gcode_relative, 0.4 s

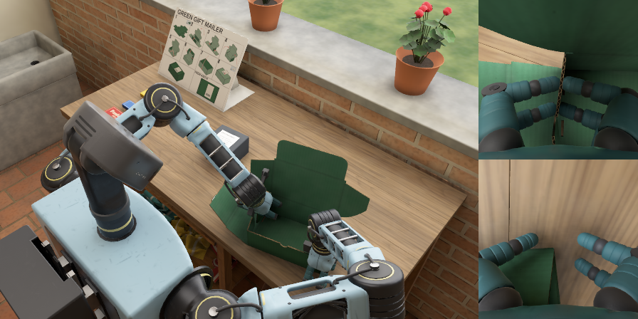R 475 -201 4, 4 -8 -100, -97 -25 -2, 43, tips 19 -30 114, 19 29 114, -19 29 113, -19 -29 113. L 513 57 50, 46 19 -87, 34 -94 -2, 0, tips 19 11 106, 19 -5 106, -19 -9 106, -19 7 106. Base. Camera -128 -483 1045, 52 51 -69, 70 -71 0

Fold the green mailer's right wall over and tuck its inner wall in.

T1 G91 G1 X0.0 Y-0.3 Z-0.1 A0.0 B0.0 C0.0 S43.0
T2 G91 G1 X0.2 Y-0.3 Z-0.1 A0.0 B0.0 C0.0 S5.3
T2 M100 (thumb) 0.0 2.2 0.4
T2 M100 (index) 0.0 -2.0 0.3
T2 M100 (middle) 0.0 -1.4 0.4
T2 M100 (ring) 0.0 3.1 0.2
